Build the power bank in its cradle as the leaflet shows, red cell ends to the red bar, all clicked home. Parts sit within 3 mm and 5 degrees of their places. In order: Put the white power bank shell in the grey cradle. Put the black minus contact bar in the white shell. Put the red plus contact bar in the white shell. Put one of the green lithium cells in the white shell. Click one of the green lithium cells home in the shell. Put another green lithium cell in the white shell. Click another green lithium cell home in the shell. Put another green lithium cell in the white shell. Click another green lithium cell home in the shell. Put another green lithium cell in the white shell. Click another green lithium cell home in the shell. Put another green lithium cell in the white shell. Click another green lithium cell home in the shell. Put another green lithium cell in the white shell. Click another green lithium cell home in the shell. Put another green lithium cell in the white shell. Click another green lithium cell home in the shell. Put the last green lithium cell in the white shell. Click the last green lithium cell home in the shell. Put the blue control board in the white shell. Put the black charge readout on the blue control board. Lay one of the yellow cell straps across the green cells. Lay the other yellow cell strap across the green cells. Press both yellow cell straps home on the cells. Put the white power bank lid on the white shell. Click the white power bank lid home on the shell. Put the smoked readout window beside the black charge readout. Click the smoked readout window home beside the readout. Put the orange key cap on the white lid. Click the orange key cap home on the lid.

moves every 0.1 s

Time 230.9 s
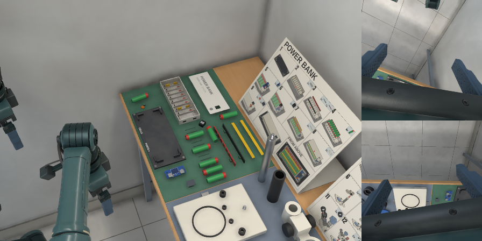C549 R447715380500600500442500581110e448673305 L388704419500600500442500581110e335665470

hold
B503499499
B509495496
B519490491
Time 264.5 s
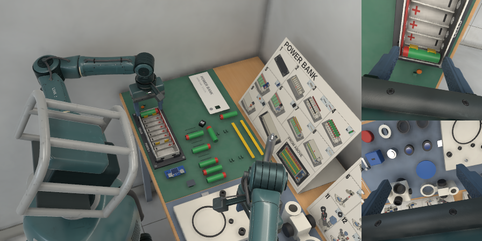C549 R538715355500600500464500593110e521674283 L470770497500600500407500463073e395718492

hold
hold
hold
hold
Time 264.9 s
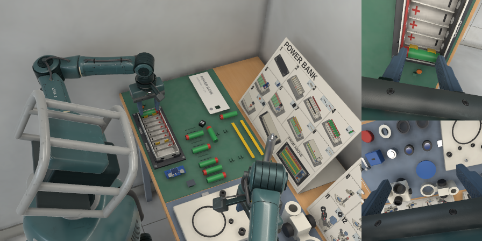C549 R538715355500600500464500593110e521674283 L470770497500600500407500463049e395718492

hold
L500501500
L500503500
L500506500
L500507500
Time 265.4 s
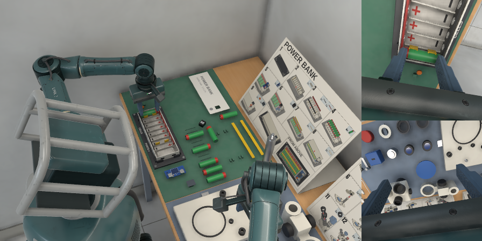C549 R538715355500600500464500593110e521674283 L470771497500600500407500463049e395718492

L499508500
L499509501
L499509501
L499508501
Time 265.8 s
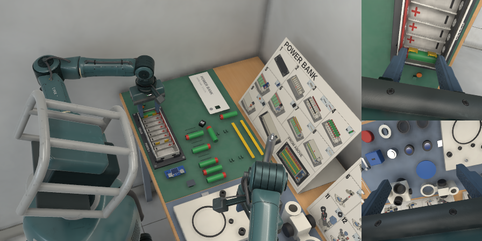C549 R538715355500600500464500593110e521674283 L470773497500600500407500463049e395718492

L499508501
hold
hold
L500499501
L502492501
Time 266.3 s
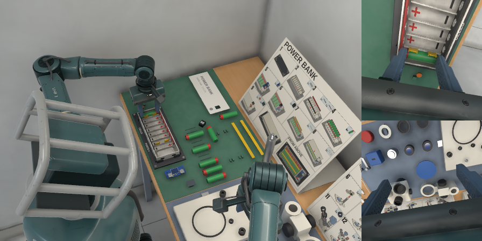C549 R538715355500600500464500593110e521674283 L470773497500600500407500463049e395718492

L514488501500501500500
L528490500500501500527
L544495501
Re500500499 L553498501500501500500e553507513
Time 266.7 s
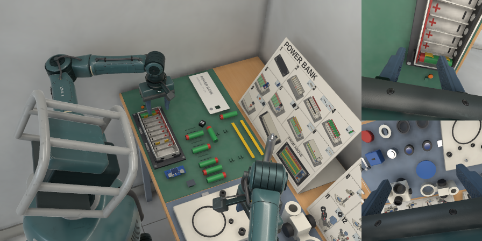C549 R538715355500600500464500593110e521674283 L481769497499600500407499464059e406720496

L557500501
L558500501501501499500
L558501501500501499500
L558500501500502500500
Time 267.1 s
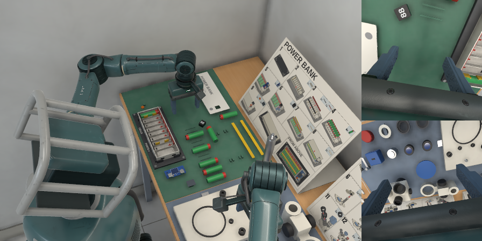C549 R538715355500600500464500593110e521674283 L505769498499600500406499465076e431723499

L558500501
L558500501501501499500
L554501502501501499500e551496483
L548500502501502499500
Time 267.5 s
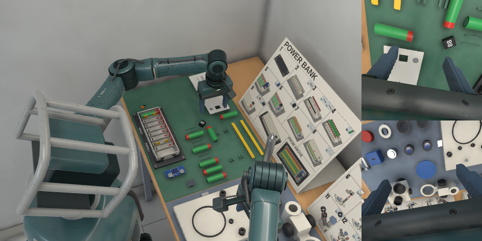C549 R538715355500600500464500593110e521674283 L529769498499600499406499467076e456723493

L536499502
L524500501
L512500501
hold
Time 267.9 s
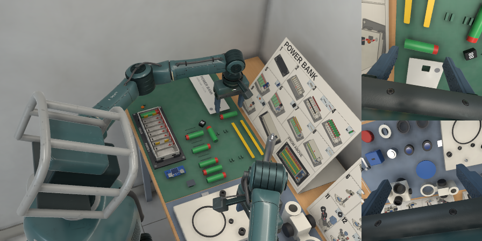C549 R538715355500600500464500593110e521674283 L541769498499600500405499468076e467722487

hold
hold
hold
hold
L500501501
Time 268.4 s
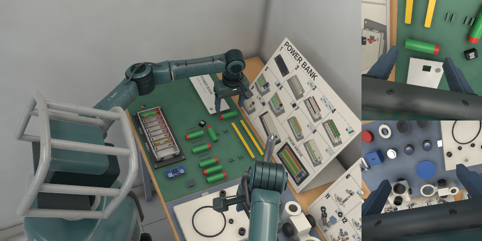C549 R538715355500600500464500593110e521674283 L541769498500600500405500468076e467722487

hold
hold
hold
L500509498
L500517497
